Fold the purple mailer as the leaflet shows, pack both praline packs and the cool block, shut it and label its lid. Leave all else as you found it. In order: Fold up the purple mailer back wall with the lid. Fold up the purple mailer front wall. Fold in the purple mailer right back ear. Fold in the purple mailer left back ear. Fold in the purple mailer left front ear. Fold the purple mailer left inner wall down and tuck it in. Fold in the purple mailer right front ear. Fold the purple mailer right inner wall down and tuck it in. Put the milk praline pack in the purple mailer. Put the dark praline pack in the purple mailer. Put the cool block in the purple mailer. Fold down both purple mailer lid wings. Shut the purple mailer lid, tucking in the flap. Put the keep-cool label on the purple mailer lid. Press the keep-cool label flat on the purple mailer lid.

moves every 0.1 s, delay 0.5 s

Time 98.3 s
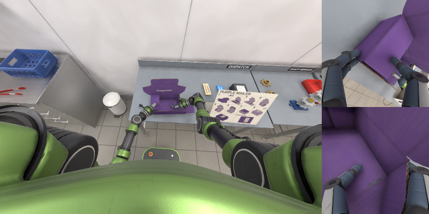C563 R531727380433551554543468584064t500461645i512543646m488541647e564646295 L484713353527579555558442556073t500545645i512456647m488453646e440657231

L502509502489499510500
L502509503489497511500t500493500i500504500m500504500
L500509503489496510500t500493500i500505500m500505500
L499509502489498506500m500505500
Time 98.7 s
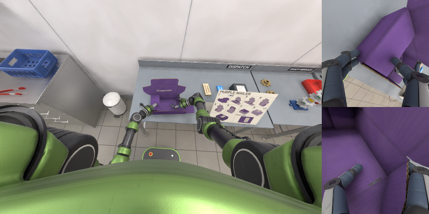C563 R531727380433551554543468584064t500461645i512543646m488541647e564646295 L485715352527584547566449555073t500546645i512456647m488455646e442658234

L498509501489499503500t500494499i500506499m500505500
L498509501489500501500t500494499i500505499m500505500
L498508500490499502500t500494499i500505499m500504500
L498507499493499504500t500494500i500504500m500504500
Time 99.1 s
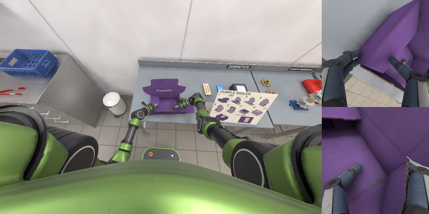C563 R531727380432551553543468585064t500461645i512543646m488541647e564646295 L485718353518592536571463560064t500540645i512460647m488458646e442659239

L499506499497499506500t500494500i500504500m500504500
L499505498499499507500m500504500
L499504498499498508500t500495500i500504500m500504500
L499504498499498508500t500495500i500504500
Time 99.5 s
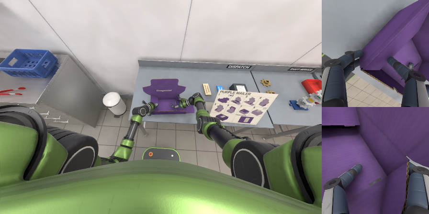C563 R531727380432551553543468585064t500461645i512543646m488541647e564646295 L484721353513596525572473565055t500536645i512465646m488463646e443660244

L498503498500498507500t500495500m500503500
L498504497t500494499i500503500m500503499
L497504497i500503500m500504499
L497504497t500494499i500503500
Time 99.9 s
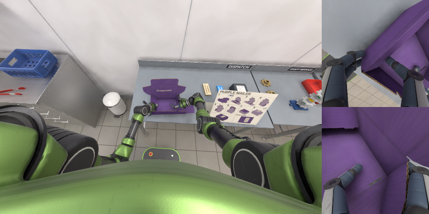C563 R531727380432551553543468585064t500461645i512543646m488541647e564646294 L484722352507598521572480567047t500532645i512469646m488467646e443660246

L496504497
L496504497
L496504496
L496504496
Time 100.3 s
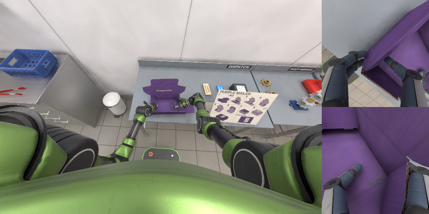C563 R531727380432551553543468585064t500461645i512543646m488540647e564646294 L483723351500598521572485568040t500529645i512473646m488471646e443660247

L496504496
L496504497
L496504497
L495504496
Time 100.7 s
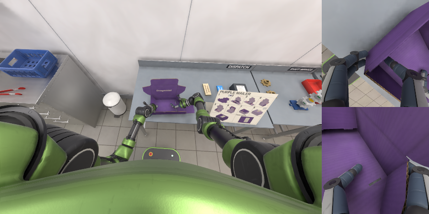C563 R531728380432551553543468585063t500461645i512543646m488540647e564646294 L482724350500598521572485568038t500529645i512475646m488473645e443660246

hold
L496504497
hold
hold
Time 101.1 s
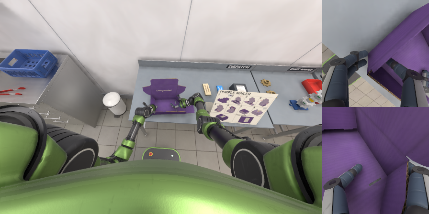C563 R530728380432551553543468585063t500461645i512543646m488540647e564646295 L481724349500598522572485568039t500530645i512475646m488473645e442660245

hold
hold
hold
hold
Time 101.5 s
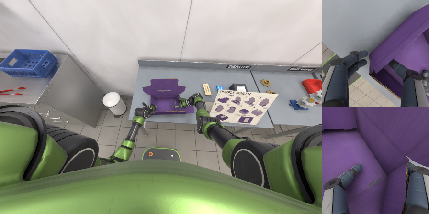C563 R530728380432551553543468585063t500461645i512543646m488540647e564646294 L481725349500598522572485568041t500532646i512475646m488473645e442660244

hold
hold
hold
hold
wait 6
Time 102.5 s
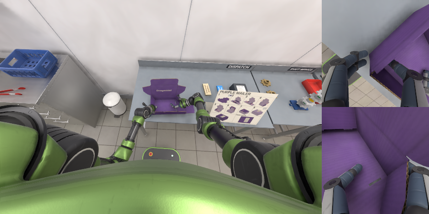C563 R530728380432551553543468585063t500461645i512543646m488540647e564646294 L480725349500598522572485568041t500532646i512475646m488473645e442660244

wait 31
Li500501500m500501500
L497503498499500497500t500490498m500502500
L496503498499500491500t500489498i500502500
L495503498499500484500t500488498i500502500m500503500
L495503499500500480500t500487497i500503499
L495502499500500479500t500487497m500503500
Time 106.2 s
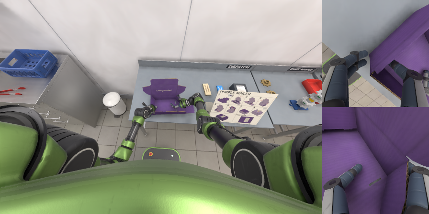C563 R530728380432551553543468585063t500461645i512543646m488540647e564646294 L480725349500598522572485568041t500532646i512475646m488473645e442660244

L495502500500500478500t500486497i500503499
L495502500501499480500m500503499
L495501500501499484500t500485496i500503499
L496501500501499493500m500503499
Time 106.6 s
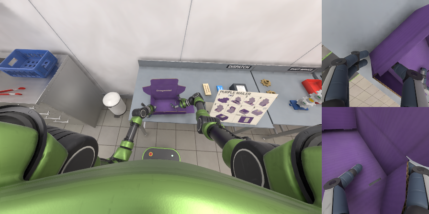C563 R530727380432551553543468585063t500461645i512543646m488540647e564646294 L480725348510597521570478568038t500531646i512477646m488475645e442660243

L498501500500500505500t500482495i500505499m500505499
L499501500500500516500t500482495i500505499m500505499
L500501500499500522500t500481494i500505499m500505499
L500502499499499524500t500481494i500505499m500505499
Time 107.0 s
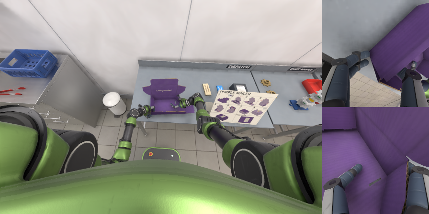C563 R530727380432551553543468585063t500461645i512542646m488540647e564646294 L480726348533592521563462568033t500529645i512480645m488478645e444659242

L501503499500499525500t500481494i500506499m500505499
L501502499500499521500t500482494i500506499m500505499
Lt500482494i500507498m500505499
Lt500483494i500509497m500506499
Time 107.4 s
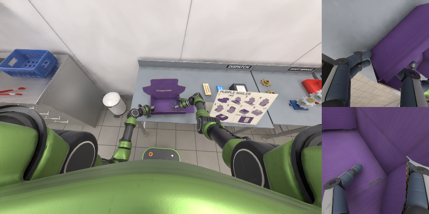C563 R530728380432551553543468585063t500461645i512542646m488540647e564646294 L480726348527594521566466567025t500525645i512484644m488483644e444659242

Lt500483494i500511496m500506498
Lt500482494i500512496m500507498
Lt500482493i500513496m500507498
Lt500481492i500513495m500508497
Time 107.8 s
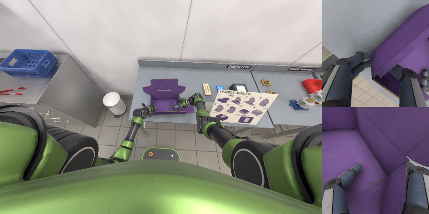C563 R530728380432551553543468585063t500461645i512542646m488540647e564646294 L480726348503598521572483568014t500518643i512487644m488488643e442660243

L498501500t500481492i500515494m500509497
Lt500480491i500515493m500510496
Li500516493
Lt500482492i500516493m500510496
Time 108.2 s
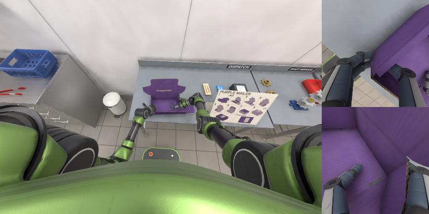C563 R531727380432551553543468585063t500461645i512542646m488540647e564646294 L480726348500598521572486568008t500515643i512488644m488490643e442660244

hold
Lm500510496
hold
Lt500483492i500516493m500511496
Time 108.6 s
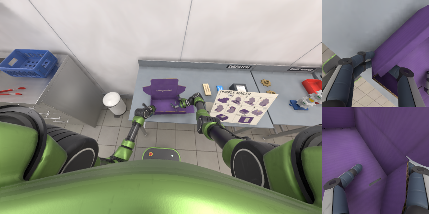C563 R531728380432551553543468585063t500461645i512542646m488540647e564646295 L480727348500598521572486568002t500511643i512491644m488492643e442660244

R500509498t500501500i500495500m500497499
R500507498t500497501i500500501m500501500
R501502500t500493501i500503500m500505500
R502496502t500491501i500503500m500506500
R506492504t500490501i500502500 Li500517492m500511495
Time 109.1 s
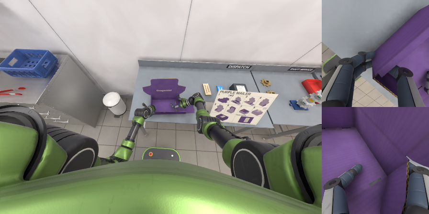C563 R531728380432551553543468585063t500461645i512542646m488540647e564646295 L480727348500598521572486568001t500510643i512491644m488493643e442660244

R511490506t500490500m500504499
R519488506t500493500m500501500
R525486505t500499500
R527486504t500502500
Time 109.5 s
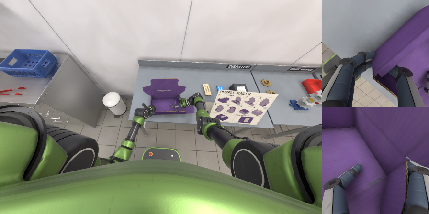C564 R531727380433551554543468584067t500460645i512545647m488543647e564647293 L480727348500598520572486568000t500510643i512492644m488493643e442660243

R524487502t500503500
R521488500
R519488499t500502500i500499500m500499500
R516495497492508495500t500503500i500497500m500497500
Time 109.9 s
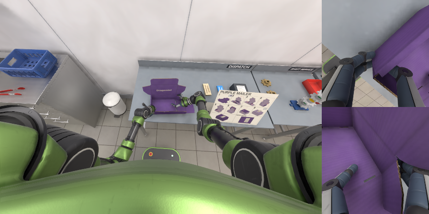C564 R535724381434552554543466584080t500450645i512546647m488547646e564648291 L480727347500598520572486568000t500509643i512492644m488494643e442660242

R512504496483518489500t500501500i500499500m500499500
R508508492476528484500
R506506488473534483500i500501500
R505499482474538485500
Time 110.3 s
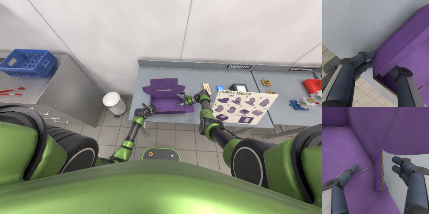C564 R543720382434552555543466584077t500452646i512546647m488546647e567647291 L480727347500598520572486568000t500509643i512492644m488494643e442660242

R503492478475541488500
R498486474478543491500
R492482474481545494500
R480480477485546498500
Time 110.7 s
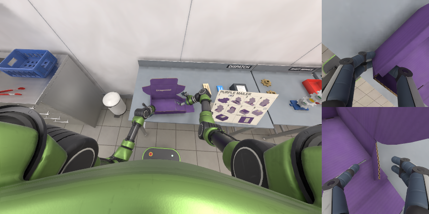C564 R547721381452569555555475579074t500454646i512545647m488545647e565650286 L480727347500598520572486568000t500509643i512492644m488494643e442660242

R466478482489547502500 Lt500484493i500517491
R452479489494544507500
R441479495499541511500
R436478499502535515500
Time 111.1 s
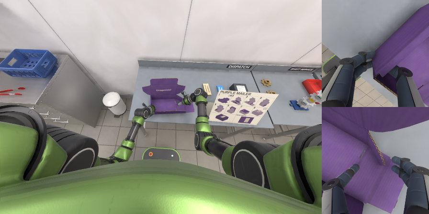C564 R549719374487587547583484553074t500454646i512545647m488545647e560655274 L480727347500598521572486568000t500509643i512492644m488494643e442660242

R434476501503529517500
R435472503504522518500
R437470503505517518500
R439467502505514518500
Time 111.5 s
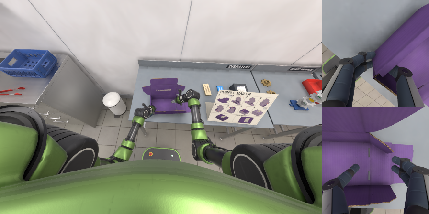C564 R538713369507592538599490507074t500454646i512545647m488545647e555658264 L480727348500598521572486568000t500509643i512492644m488494643e442660243

R440465501505511518500
R440463500504508518500
R441462499504507518500
R441462498503505519500
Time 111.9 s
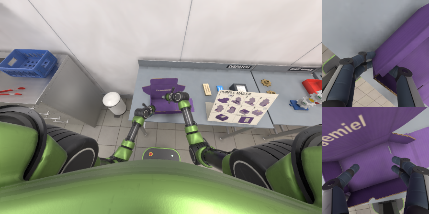C564 R517705370503592539596508475074t500454646i512545647m488545647e552659260 L480727348500598521572486568000t500509643i512492644m488494643e442660243

R441463498503505520500
R440469501500504520500
R441477504498505521500
R455500506493507520500
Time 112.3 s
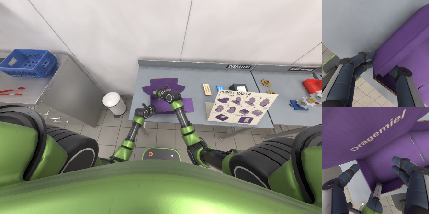C564 R497694371490589544589528464074t500454646i512545647m488545647e550659260 L480727348500598521572486568000t500509643i512492644m488494643e442660243

R474527507489509517500
R493549505487510512500
R507560503488509508500
R510548500492506504500
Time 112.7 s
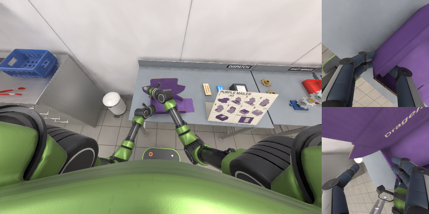C564 R478683372474584547579547460074t500454646i512545647m488545647e547658263 L480727348500598521572486568000t500509643i512492644m488494643e442660243

R508529499496503502500
Lt500485493i500518491
hold
hold
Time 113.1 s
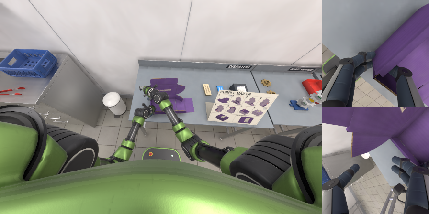C564 R469691374463584540565554447074t500454646i512545647m488545647e543657267 L480727348500598521572486568000t500509643i512492644m488494643e442660243

hold
R500503500
R499507500500499500500
R498510501500498500500
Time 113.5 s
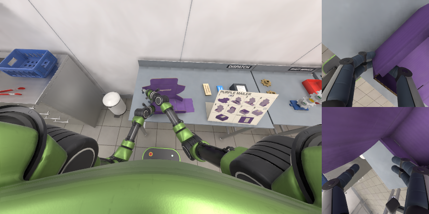C564 R471701374462585537561553441074t500454646i512545647m488545647e544657267 L480727348500598521572486568000t500509643i512492644m488494643e442660243

R498511501
R499511501
R500512500
R501514499
R501515499i500505501
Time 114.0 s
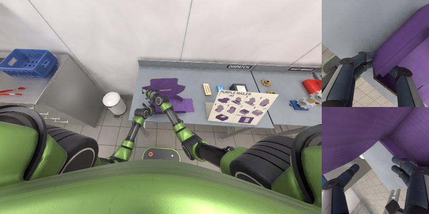C564 R471702374462585537562553442074t500454646i512545647m488545647e544657267 L480727348500598521572486568000t500509643i512492644m488494643e442660243

R501516499i500508501
R500517499
Ri500512502
Ri500515503
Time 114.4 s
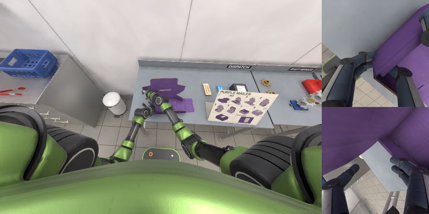C564 R470705375462585537562553443072t500454646i512540646m488545647e543656269 L480727348500598521572486568000t500510644i512492644m488495643e442660243

Ri500517503
R499512499i500519503m500503500 L501500500500500500500
R499507499i500521503m500504500 Lt500483491i500517490m500506497
R499502498i500523503
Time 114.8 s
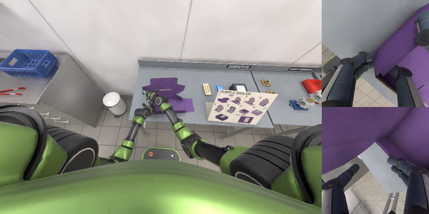C563 R471707376463585537563552442068t500454646i512534643m488544647e542656271 L480727349500598521572486568000t500510644i512493644m488496642e442660244

R499499498i500524503m500504500
R499497498i500525502m500502500
R500498497i500527501m500499500
Ri500528500m500499500
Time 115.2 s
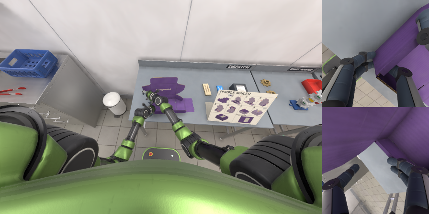C563 R471707376464586537563551441068t500454646i512534643m488543647e542656271 L480727349499598521572486568000t500511644i512493644m488497642e442660244

Ri500527499
Ri500526498
Ri500525497
Ri500525496
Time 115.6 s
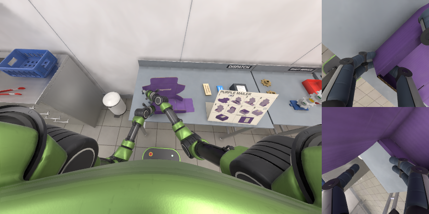C564 R470705375463585537563552442073t500454646i512540647m488547647e543656269 L480727348500598521572486568000t500510644i512493643m488497642e443660243

R503504496
R503501496i500525495
R503497496i500525495
R503494497
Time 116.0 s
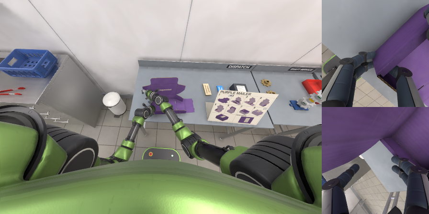C564 R470704376462585538563553443075t500454646i512545649m488546647e543656269 L480727347500598521572486568000t500510644i512493643m488497642e442660243

R503494497499501500500
R502496498i500514497
Ri500498500
Ri500484503 Li500518490m500505498
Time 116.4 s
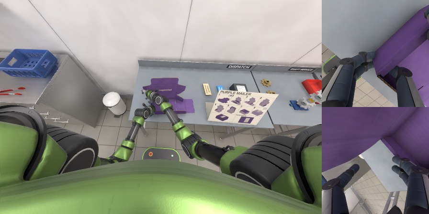C564 R470704375462585537563553443076t500454646i512548648m488546647e543656269 L480727347500598521572486568000t500510644i512493643m488497642e442660243

Ri500481503
Ri500484501
hold
Ri500495500
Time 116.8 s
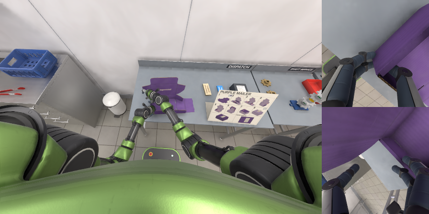C564 R471702375462585537562553442086t500454646i512568644m488546647e543656268 L480727348499598521572486568000t500510644i512493643m488497642e442660243

R501500500i500498500
R502502502500499501500
R503503503
R502505502
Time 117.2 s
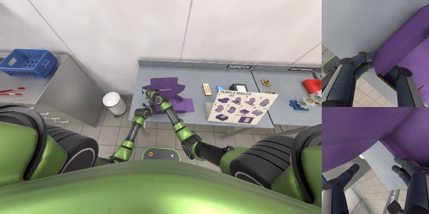C564 R471702375462585537562553442077t500454646i512549647m488546647e543656268 L480727347500598521572486568000t500510644i512493643m488497642e442660243

R501507501
R501509500
R501510499
R501511499
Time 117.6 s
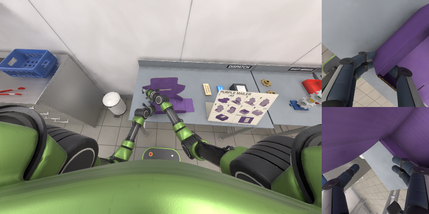C564 R471702375462585537562553442075t500454646i512546647m488546647e543656268 L480727347500598521572486568000t500510644i512493643m488497642e442660243

R500513499 Lt500483491m500504498
R499514500i500504502
R499514500i500505502
Ri500507502
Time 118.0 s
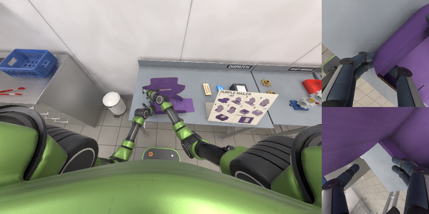C564 R471704376461585536562553442075t500454646i512545646m488546647e543656269 L480727347500598521572486568000t500510644i512493643m488497642e442660243

Ri500511502
Ri500514502m500503500
R500506498i500516502m500504500
R500502498i500518502m500505500
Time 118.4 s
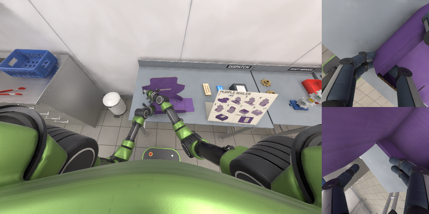C563 R471706377462585536562552442070t500454646i512537645m488544646e543656271 L480727348499598521572486568000t500510644i512493643m488497642e442660244

R500497498i500520502
R500494498i500522502m500505500
R500493497i500524501
Ri500525500m500499500 Lt500482491m500503499
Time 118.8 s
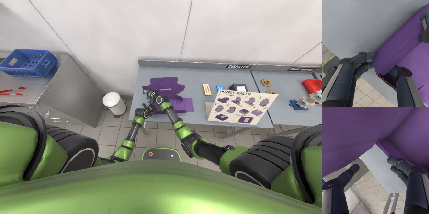C563 R471707377463585536562552442068t500454646i512534644m488543646e542656271 L480727348499598521572486568000t500510644i512493643m488497642e442660244

Ri500523499
hold
hold
hold
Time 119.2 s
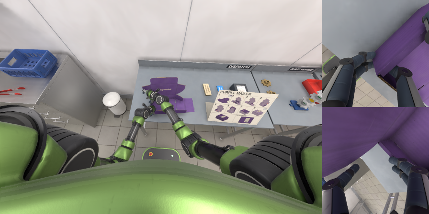C564 R471705376462585536562553442073t500454646i512540646m488547646e543656270 L480727347500598521572486568000t500510644i512493643m488497642e442660243

Ri500516498 L500497500t500491496i500510496m500502500
Ri500515498 L500495500t500501500i500501500m500501500
Ri500514498 Lt500501500i500499500m500498500
L500495500t500502500i500497500m500497500
Ri500513498 Lt500503500i500497500m500496500
R501502497i500512498 L500498499t500509500i500491501m500489502
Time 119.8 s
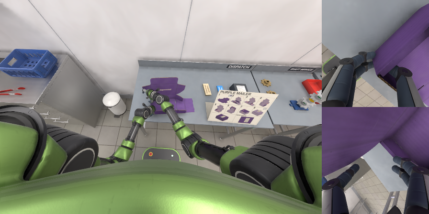C564 R471703376461585537562553443076t500454646i512548648m488546646e543656270 L480727348500598521572486568000t500510644i512493643m488497642e442660243

R501497497 Lt500515500i500485502m500482503
R501490498i500511498 L500498498i500487502m500484503
R501479498i500508499 L500487499t500507500m500489502
R504468498i500498500 L501475499i500496501m500494502
